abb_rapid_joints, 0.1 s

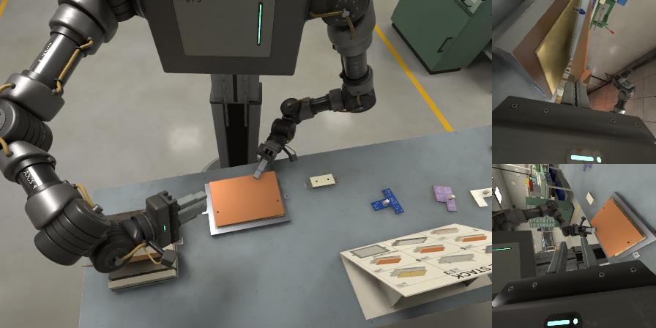R joints 78 23 -90 74 -66 56 88, 470 -49 1125, -60 70 -39, 50 -6 -87, 26. L joints -7 30 -89 100 63 6 112, 268 90 888, 87 -46 -15, 19 4 98, 1. Torso joints 905. Base. Camera 711 63 1717, -51 -1 -86, -3 100 0
T_ROB_R: MoveAbsJ [77.9,23.1,-89.7,74.0,-66.3,56.0,87.8], vmax, fine, tool0;
T_ROB_R: g_MoveTo 26.2;
T_ROB_L: MoveAbsJ [-6.7,30.4,-89.5,99.8,62.6,6.5,112.5], vmax, fine, tool0;
T_ROB_L: g_MoveTo 1.2;
Set_torso [905.1];
Set_base [0.0,0.0,0.0];

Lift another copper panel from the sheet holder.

T_ROB_R: MoveAbsJ [78.6,23.2,-91.2,73.3,-66.2,56.7,85.6], vmax, fine, tool0;
T_ROB_L: MoveAbsJ [-6.7,30.3,-89.5,99.7,62.7,6.7,112.5], vmax, fine, tool0;
T_ROB_L: g_MoveTo 0.0;
Set_base [-0.1,0.0,0.0];
